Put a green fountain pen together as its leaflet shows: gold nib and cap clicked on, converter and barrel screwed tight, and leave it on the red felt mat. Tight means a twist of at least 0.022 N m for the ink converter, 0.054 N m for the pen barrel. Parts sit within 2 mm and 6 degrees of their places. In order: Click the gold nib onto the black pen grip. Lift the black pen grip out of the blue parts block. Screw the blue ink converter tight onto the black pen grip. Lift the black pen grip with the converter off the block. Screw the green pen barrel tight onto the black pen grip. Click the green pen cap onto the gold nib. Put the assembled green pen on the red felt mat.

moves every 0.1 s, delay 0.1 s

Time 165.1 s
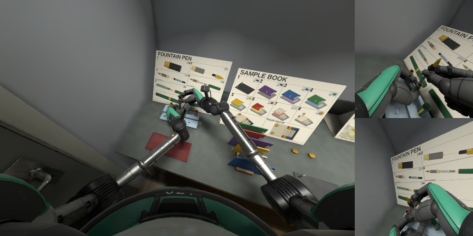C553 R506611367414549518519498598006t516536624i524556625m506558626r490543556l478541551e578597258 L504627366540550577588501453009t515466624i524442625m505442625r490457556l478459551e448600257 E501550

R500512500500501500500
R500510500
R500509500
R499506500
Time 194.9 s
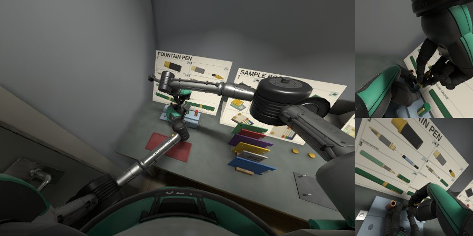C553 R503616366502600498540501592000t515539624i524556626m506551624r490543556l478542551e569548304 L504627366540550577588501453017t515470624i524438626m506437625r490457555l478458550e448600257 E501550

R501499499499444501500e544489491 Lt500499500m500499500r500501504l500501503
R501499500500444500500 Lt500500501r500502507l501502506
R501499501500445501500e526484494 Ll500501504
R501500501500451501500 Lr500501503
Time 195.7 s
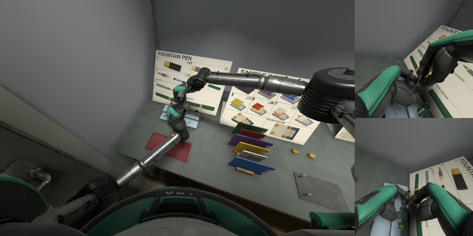C553 R504616366502600502419501558000t515539624i524556626m506551624r490543556l478542551e585544300 L504627366540550577588501453019t515471625i524436626m506436625r490459564l478460557e448600257 E501550

R499499502500462501500
R500500502500457500500t503512496
R500500502500452500500 Lr500501501
R499500501499455501500 Ll501501501
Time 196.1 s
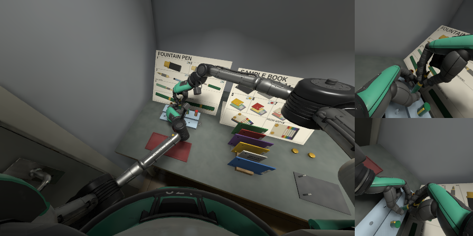C553 R504616367500600503400500506000t515539624i524556626m506551624r490543556l478542551e573551302 L504627366540550577588501453019t515471625i524436626m506436625r490459565l478460559e448600257 E501550

R499500500500465501500
R499500499500479500500
R500499500500491499500
hold
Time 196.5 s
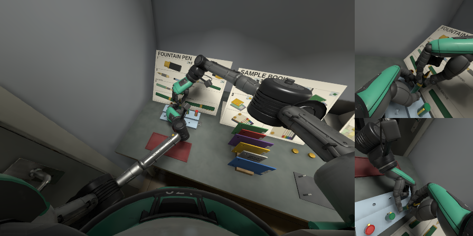C553 R503616367497600502407498465000t515539624i524556626m506551624r490543556l478542551e558550304 L504627366540550577588501453019t515471625i524436626m506436625r490460566l479461560e448600257 E501550

hold
hold
R500500500
Lt500497500i500503500m500501500
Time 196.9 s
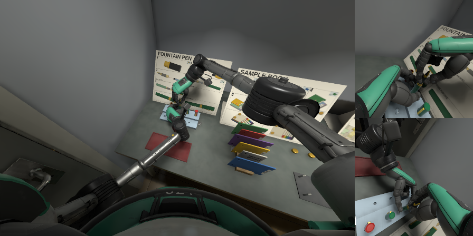C553 R503616367498600502407499464000t515539624i524556626m506551624r490543556l478542551e557550304 L504627366540550577588501453019t515471625i524436626m506436625r490460566l479461560e448600257 E501550

R500501500501501500500 Lt500494500i500506500m500505500
R500501500500503500500 Lt500494500i500506500
R501501499500504500500 Lt500494500i500507500m500505500
R501500500500504500500 Lt500498499i499503499m500501500
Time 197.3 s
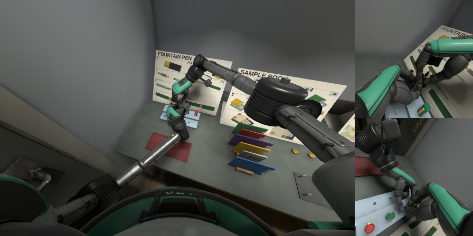C553 R503617367498600502406499467000t515539624i524556626m506551624r490543556l478542551e559551304 L504627366540550577588501453011t514467625i525441626m506440626r490460566l479461560e448600257 E501550

R500500500500503500500 Lt501493498i499504498m500502499r500500499l500500499
R499500500500504500500 Lt502487495i498506497m500504497r500500497l500500497
R500500500500511500500 Lt502483494i498508497m500506497l501500497
R501500500500521500500e534500495 Li498509497r500500497
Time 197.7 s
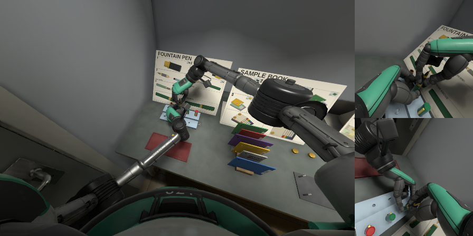C553 R503616367499600502403499475000t515539624i524556626m506551624r490543556l478542551e564551303 L504627366540550577588500453009t515465624i524441626m506441625r490460564l479461558e448600257 E501550

R502500499500533500500 Lt502485495r500500497l501499497
R501500499501543500500
R501500498501545500500 Lr500500497
R500500498501542500500e528481495 Lr500500497l500500498
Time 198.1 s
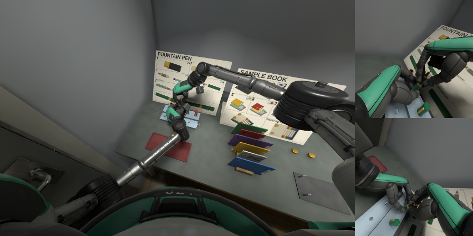C553 R504617367501600502404500527000t515539624i524556626m506551624r490543556l478542551e581550300 L504627367540550577588501453009t514465624i524441626m507441625r491460561l479460555e448600257 E501550

R499500499500539501500
R499500499500538501500 Lr500499497l500500498
R500500498500537500500e503493500
R500500499500537500500
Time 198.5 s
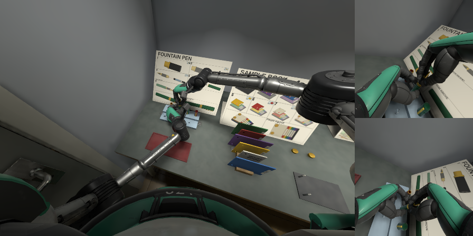C553 R503617366502600501430500572000t515539624i524556626m506551624r490543556l478542551e585543300 L504627366540550577588500453009t514465624i524441626m507441625r491459558l479460553e448600257 E501550

R499500500500542500500 Lr499499499l500499499
R499501500500549500500
R498500500501554500500e471508509
R499500500501556499500 Lt503485495r500499499l500499499
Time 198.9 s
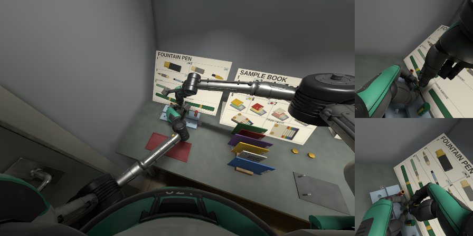C553 R503617366501600499487501599000t515539624i524556626m506551624r490543556l478542551e579546302 L504627366540550577588501453009t514465624i524441626m507441625r490459557l479459552e448600257 E501550

R499500500500556499500
R499500500499556499500e448510506
R499500500499555499500
R499500500500555499500
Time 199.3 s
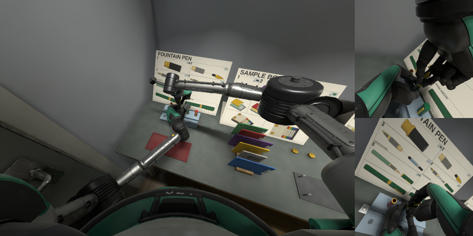C553 R503617366500600498560502580000t515539624i524556626m506551624r490543556l478542551e560550304 L504627367540550577588501453009t514465624i524441626m507441625r490458556l478458551e448600257 E501550

R499500499500547499500
R499500499499537499500
R500500499499522499500
R500500499
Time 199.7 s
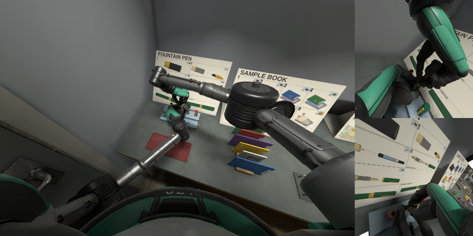C553 R503617366499600496593502538000t515539624i524556626m506551624r490543556l478542551e542552302 L504627366540550577588500453009t514465624i524442626m506441625r490458556l478458551e448600257 E501550

hold
R500500500500500500500
hold
hold
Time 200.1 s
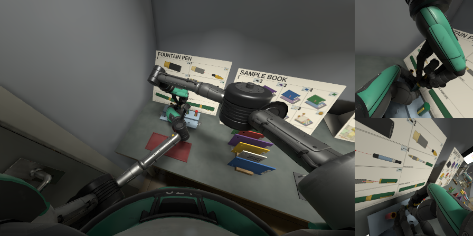C553 R502617366499600496593502536000t515539624i524556626m506551624r490543556l478542551e541552301 L504627366540550577588501453009t514466624i524442626m506441625r490458556l478458551e448600257 E501550

R500499499500498500500 Lt502490497i499505498m499504498r500499500
R501499499500495500500 Lt501498500i500501500m500501500r500499500
R501498500500487500500e519496505 Lt500501500i500499500m500499500r500501500
R501498500500477500500 Lt500501500i500498500m501498500r500501500
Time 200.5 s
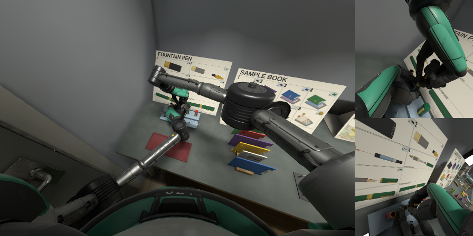C553 R503617366500600497591502541000t515539624i524556626m506551625r490543556l478542551e542552302 L504627366540550577588501453011t514467625i524441626m506441625r490457556l478458551e448600257 E501550

R501498500500463500500 Lt500501500i500498500m500497500
R501499500500452500500 Lt500501499i500497500m500497500
R501499499500446500500e557490500 Lt500503499i500496500m500497500
R501500499499444500500 Li500497500m500499500
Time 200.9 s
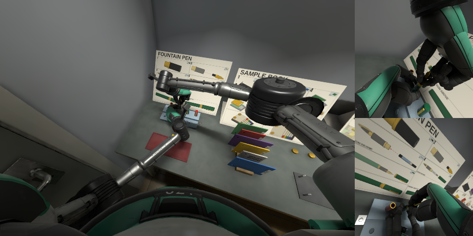C553 R503616366502600498549501587000t515539624i524556626m506551624r490543556l478542551e564549304 L504627366540550577588501453017t514469624i524438626m506438625r490458556l478458551e448600257 E501550

R501499499499444501500
R501499499499444501500e545489491 Lt500500501i500499500m500499500r500500503l500500503
R501499500500444501500 Lr500501503l500501503
R501499501500445501500e526484494 Lr500501507l501502506
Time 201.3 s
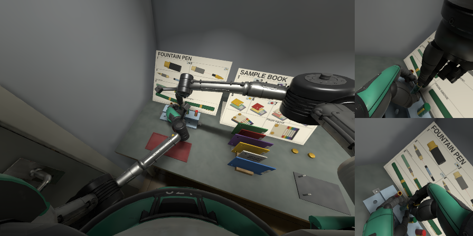C553 R503616366503600499473501596000t515539624i524556626m506551624r490543556l478542551e581545301 L504627366540550577588501453020t514471625i524436626m507436625r490459558l478459553e448600257 E501550

R501499501500451501500 Lt501499500l500501504
R501497503500459501500 Ll500500503
R501498502500463501500 Lr500500502l500500502
R500499502500464501500 Lr500500502
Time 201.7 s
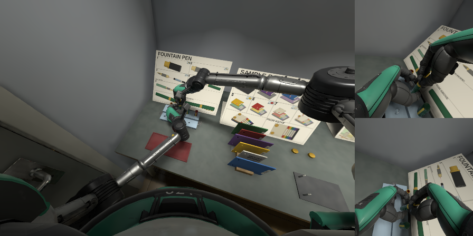C553 R504616366502600502422501563000t515539624i524556626m506551624r490543556l478542551e585542300 L504627366540550577588501453019t515470625i524436626m507436625r490459564l478460557e448600257 E501550

R500499502500463501500
R499499502500462501500 Lm500500501r500500502l500500501
R500499502500457501500
R499500502500452500500
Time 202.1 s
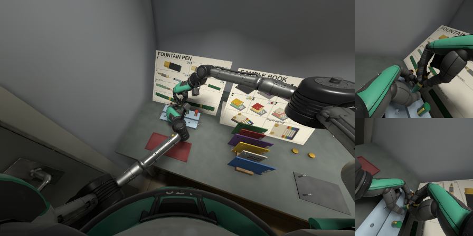C553 R504616367500600503401500515000t515539624i524556626m506551624r490543556l478542551e579549301 L504627366540550577588501453019t515470625i524436626m507436626r490460566l478460559e448600257 E501550

R499500501500456500500 Ll501501501
R498500500500465500500
R500500500500478500500
hold
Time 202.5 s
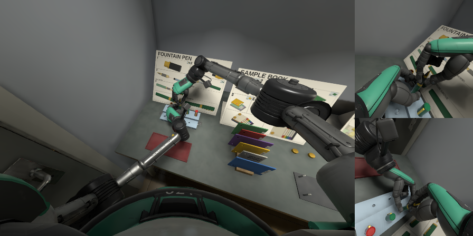C553 R503616367498600502406499466000t515539624i524556626m506551624r490543556l478542551e559551304 L504627366540550577588501453019t515470625i524436626m507436626r490460566l479461560e448600257 E501550

hold
hold
hold
R499501500500502499500 Lt500495500i500505500m500505500
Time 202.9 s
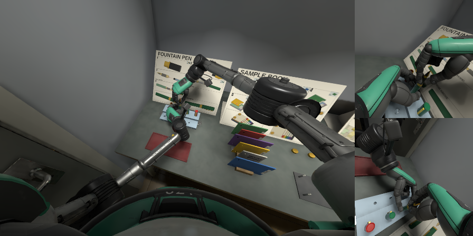C553 R503616367498600502407499464000t515539624i524556626m506551624r490543556l478542551e558550304 L504627366540550577588501453019t515470625i524436626m507436626r490460566l479461560e448600257 E501550

R499501500500503500500 Lt500494500i500506500m500506500
R500501500500504500500 Lt500494500i500506500m500506500
R501500500500504500500 Lt500499499i500506499m500502499
R501500500500504500500 Lt500495498i499503499m499503498
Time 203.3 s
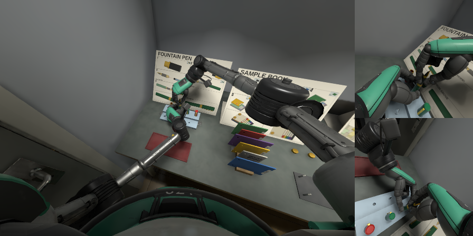C553 R503617367499600502405499469000t515539624i524556626m506551624r490543556l478542551e560551304 L504627366540550577588501453012t515467625i524441626m507440626r490460566l479461560e448600257 E501550

R500500500500505500500 Lt501489496i499505498m499505497r500500498l500499498
R500500500500513500500 Lt502483495i498506498m499507497r500500497l500500497
R501500500500523500500e536499495 Li499507497
R502500499501535500500 Lm500507497r500500497l501500497
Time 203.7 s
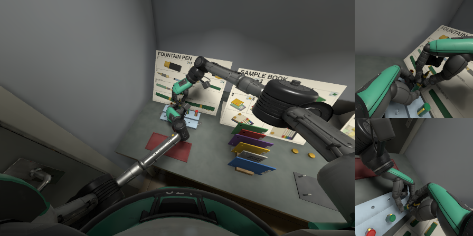C553 R503617367499600502401500486000t515539624i524556626m506551624r490543556l478542551e569551303 L504627366540550577588500453009t515465624i524441626m506441625r490460564l479461557e448600257 E501550

R501500498501544500500 Lr500500497
R501500498500545500500 Ll501499498
R500499499500541501500 Lr500500497l500500498
R499500499501537501500
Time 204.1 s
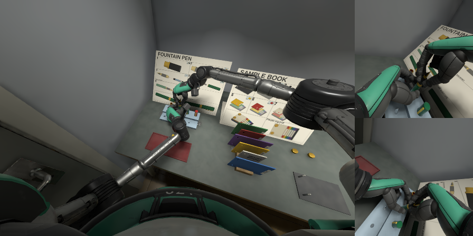C553 R504617367501600502410500543000t515539624i524556626m506551624r490543556l478542551e583547300 L504627367540550577588501453009t515466624i524442625m506441625r491460561l479460555e448600257 E501550

R499500499501536500500 Lr499500497l500500498
R500500499500536500500
R500500499500537500500
R499500499500543500500 Lr500499498l500499499
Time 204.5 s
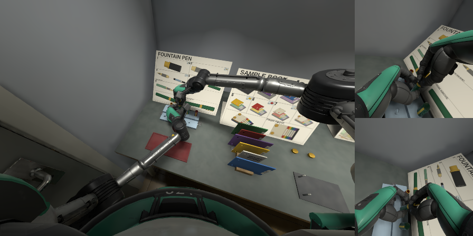C553 R503617366501600501441500581000t515539624i524556626m506551624r490543556l478542551e585543300 L504627367540550577588501453009t515466624i524442625m506441625r490460558l479460553e448600257 E501550

R499500500500550500500
R499500501501554500500e471510508
R499500500501556499500 Lr500499499l500499499
R499500500500556499500e453509509
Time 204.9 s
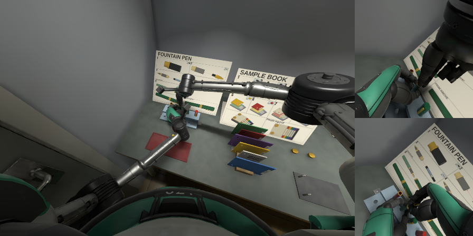C553 R503617366501600499509501600000t515539624i524556626m506551624r490543556l478542551e575547303 L504627367540550577588501453009t515466624i524442625m506441625r490459557l478459552e448600257 E501550

R499500500499556499500
R499500500500555499500 Lr500498499
R499500500500554499500t502513496
R499500499500546499500e445503496
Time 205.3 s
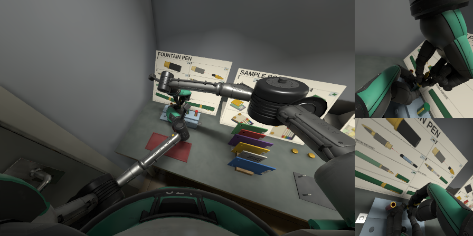C553 R503617366500600498575502566000t515538624i524555626m506551624r490543556l478542551e554551304 L504627367540550577588501453009t515466624i524442625m506441625r490457556l478458551e448600257 E501550

R499500499499536499500
R500499500500521499500
R500500499
R501500500500501500500
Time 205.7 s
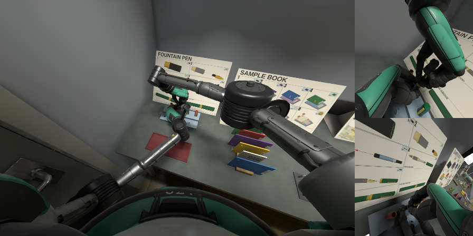C553 R503617366500600497593501536000t514539624i524555626m506551625r490543556l478542551e541551302 L504627367540550577588501453009t515466624i524442625m506441625r490457556l478458551e448600257 E501550

hold
hold
R500499499500498500500 Lt501490497i499504499m500504498
R500499499500495500500 Lt500498500i500501500m500501500
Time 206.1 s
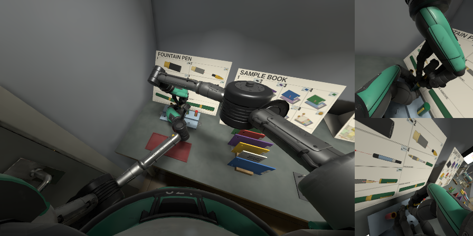C553 R503617366500600497593502537000t514539624i524555626m506551625r490543556l478542551e541551302 L504627367540550577588501453010t515466624i524442625m506441625r490457556l478458551e448600257 E501550

R500498500500487500500 Lt500501500i500499500m500499500
R500498500500477500500 Lt500501500i500498500m500498500
R501498500500463500500 Lt500501500i500497500m500497500
R502499499500451500500e555492505 Lt500502500i500497500m500497500
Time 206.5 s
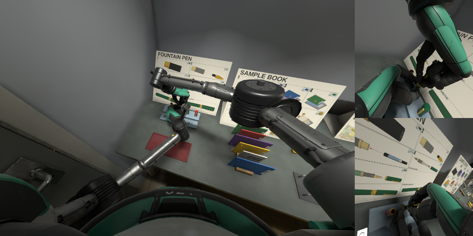C553 R503617366501600497577501564000t514539624i524555626m506552625r490543556l478542551e553551304 L504627367540550577588501453014t515468625i524440625m507439625r490457556l478458551e448600257 E501550

R502499499499445500500 Lt500503499m500497500
R501500498499444500500
R501499499499444501500e550489493 Li500499500
R501500499500444501500 Li500499500r500501502l500501501
